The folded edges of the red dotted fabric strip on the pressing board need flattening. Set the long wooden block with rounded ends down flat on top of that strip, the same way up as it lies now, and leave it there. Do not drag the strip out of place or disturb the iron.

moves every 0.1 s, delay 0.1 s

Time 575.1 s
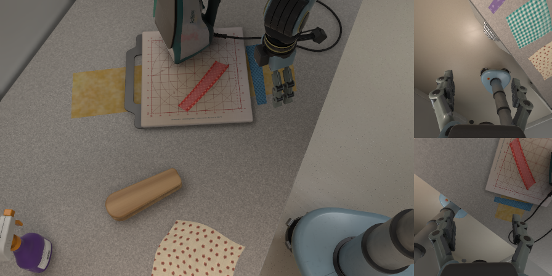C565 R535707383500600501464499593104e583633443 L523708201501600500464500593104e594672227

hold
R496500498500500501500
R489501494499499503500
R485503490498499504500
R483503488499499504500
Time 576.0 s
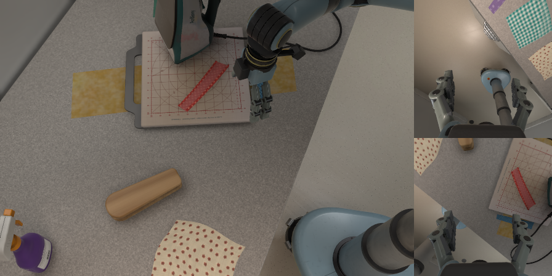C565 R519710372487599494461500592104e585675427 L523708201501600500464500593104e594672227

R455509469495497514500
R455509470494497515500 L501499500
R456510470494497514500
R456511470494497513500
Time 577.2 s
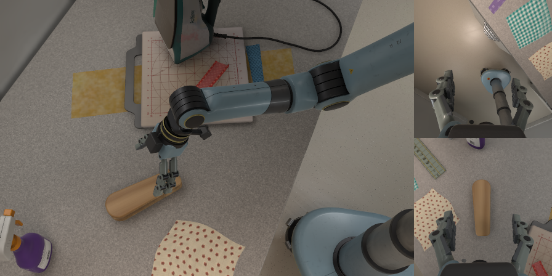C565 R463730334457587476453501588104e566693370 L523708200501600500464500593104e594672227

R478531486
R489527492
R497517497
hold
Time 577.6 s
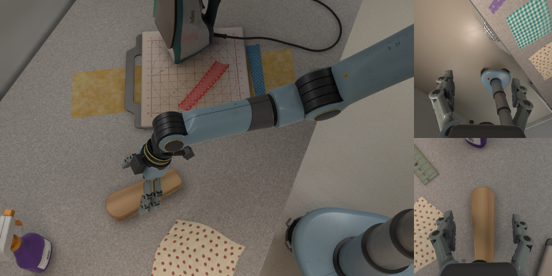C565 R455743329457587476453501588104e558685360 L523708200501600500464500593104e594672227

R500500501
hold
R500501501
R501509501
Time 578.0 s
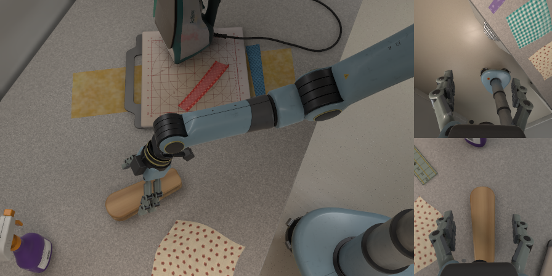C565 R455744329456587476453500588104e557685360 L523708200501600500464500593104e594672227

R501520501500501501494
R501525500
R501524500500500500491
R500520500
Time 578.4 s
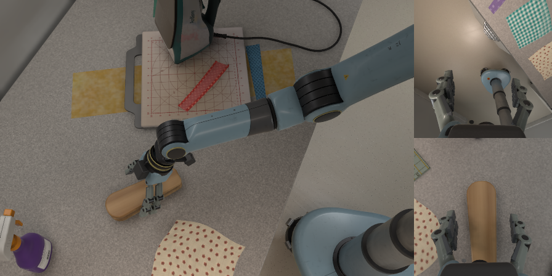C565 R455753329455586477454500589096e557684359 L523708200501600500464500593104e594672227

R500515501
R501509501
hold
hold
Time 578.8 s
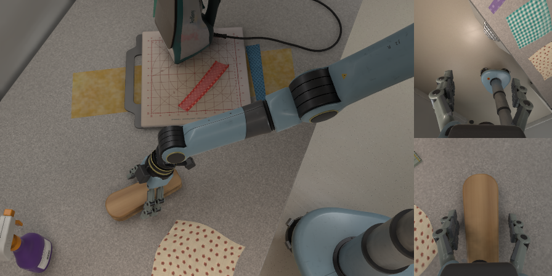C565 R455758329456586477453500588094e554681357 L523708200501600500464500593104e594672227

R501500500500500500460
R500500500500500500460
R500499500500500500460
R500499501500500500460
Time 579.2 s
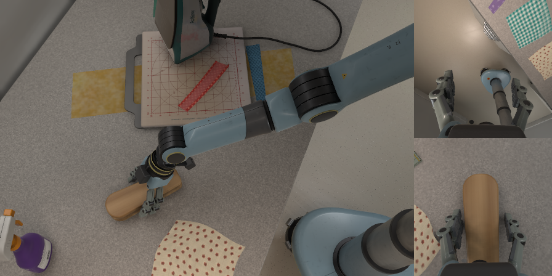C565 R455758329456586477453500588075e554681357 L523708200501600500464500593104e594672227

R501500501501500500460
R501500501501500500490
R501500500500500500490
R501500500500500500490
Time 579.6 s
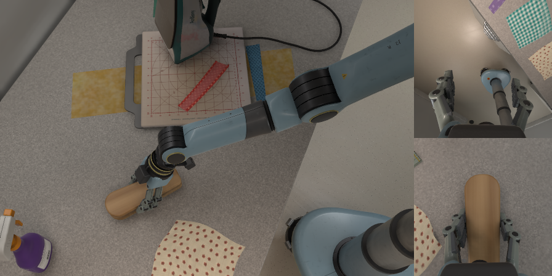C565 R455758329456587477453500588061e554681357 L523708200501600500464500593104e594672227

hold
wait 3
R503488505
R506476512500499500500
R511469525500496501500
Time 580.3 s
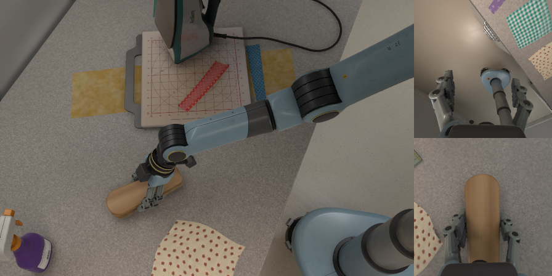C565 R456756331456587477453500588060e556683358 L523708200501600500464500593104e594672227

R518470538500494501500
R522476545499493500500 L501499501
R523482547499491500500
R523487548500491500500
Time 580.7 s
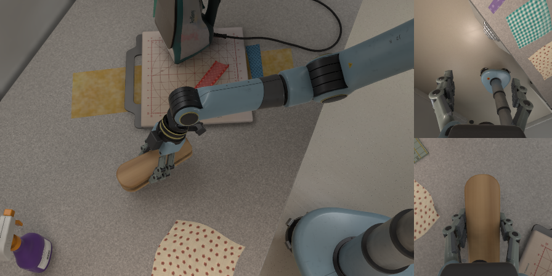C565 R464745347458587473446500584060e566692374 L523708201501600500464500593104e594672227

R523489549500491500500
R523491550500490500500
R524492550500490500500
R524494550500491500500
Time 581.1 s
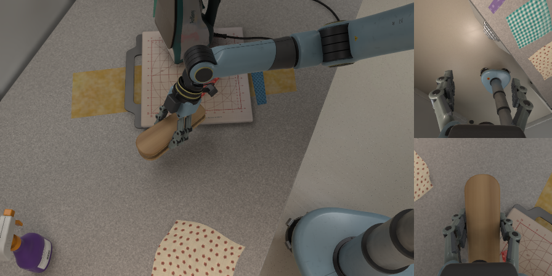C565 R474742369462587468435500576060e574691397 L523708200501600500464500593104e594672227

R524495550500491500500
R523497550500491500500
R523499550500491500500
R523502550500492500500
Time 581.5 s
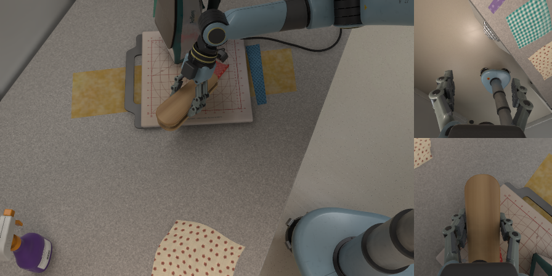C565 R485741390467587463425500566060e582683417 L523708201501600500464500593104e594672227

R522505547500494500500
R517510536501496500500
R512513524
R506509511
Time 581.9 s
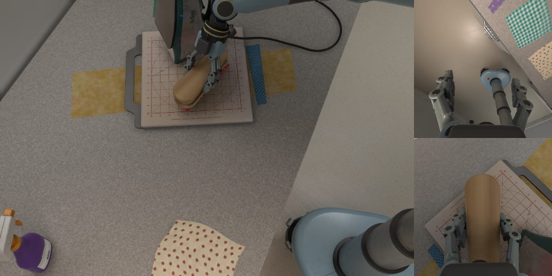C565 R493744408470587460420500560060e587674429 L523707201501600500464500593104e594672227

hold
R501499500500500500500
hold
hold
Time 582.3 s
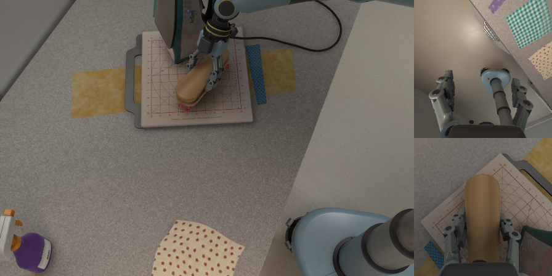C565 R494746410470587460420500560060e588674429 L523708201501600500464500593104e594672227

hold
hold
hold
R501498499
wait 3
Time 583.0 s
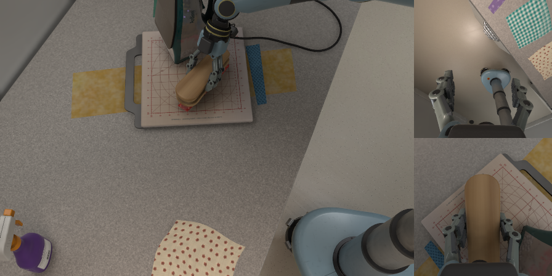C565 R494746410470587460420500560060e588674429 L523708201501600500464500593104e594672227

R501506499500499500500
R501513498
R500513498
R500509499
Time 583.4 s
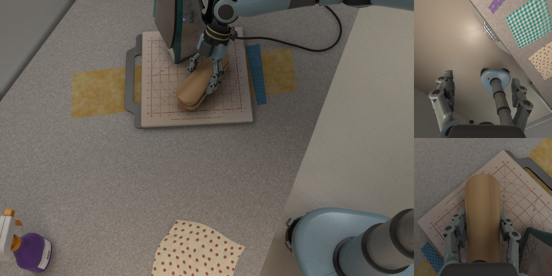C565 R494750409470586459419500559060e587676427 L523708201501600500464500593104e594672227

R501507500
R501505500
hold
hold
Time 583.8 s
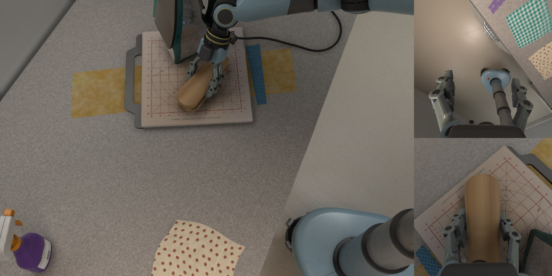C565 R494753409470586460419500559060e587678425 L523708201501600500464500593104e594672227

hold
R500501500500500500529
hold
hold
hold
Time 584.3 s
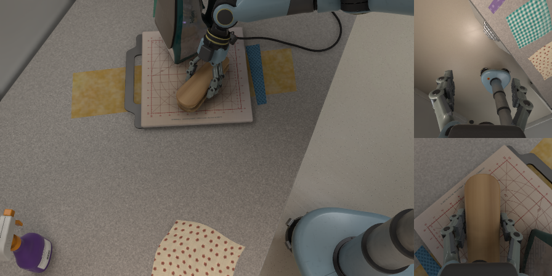C565 R494753409470586460419500559073e586679425 L523708201501600500464500593104e594672227

R501499500
hold
R500497500
R500485500
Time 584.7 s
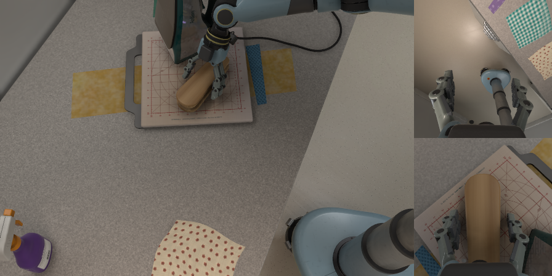C565 R494753409470587460419500559090e587679425 L523708201501600500464500593104e594672227

R501471500
R502458500
R502453500
R501459499
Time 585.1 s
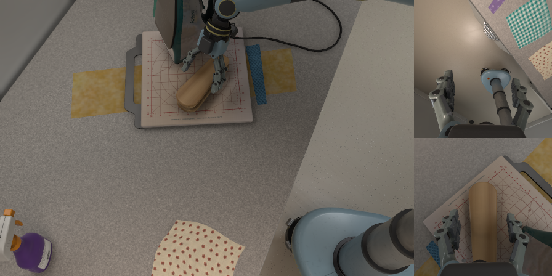C565 R494742409470587460420499559090e588671432 L523708201501600500464500593104e594672227

R500469499
R500483500
R501494500
hold
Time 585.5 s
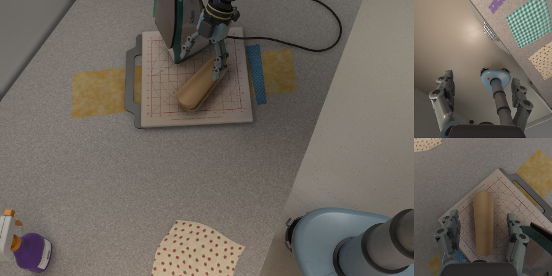C565 R494728409470587460420499559090e588659439 L523708200501600500464500593104e594672227

R500500500500499500500
hold
hold
hold
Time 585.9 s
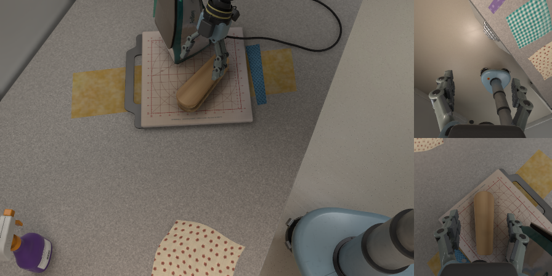C565 R494728409470587460419500559090e588659438 L523708201501600500464500593104e594672227

hold
hold
hold
hold
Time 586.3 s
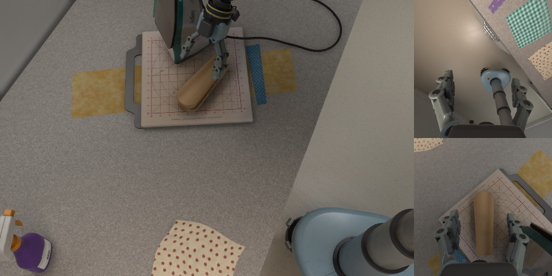C565 R494728409470587460419500559090e588659438 L523708201501600500464500593104e594672227

hold
hold
hold
hold
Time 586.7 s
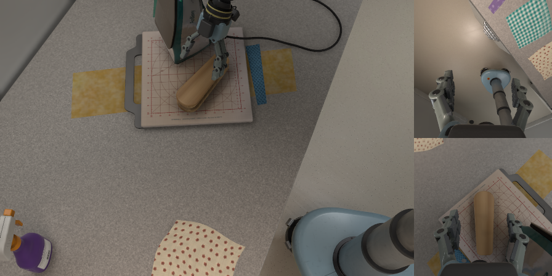C565 R494728409470587460419500559090e588659438 L523708201501600500464500593104e594672227

done
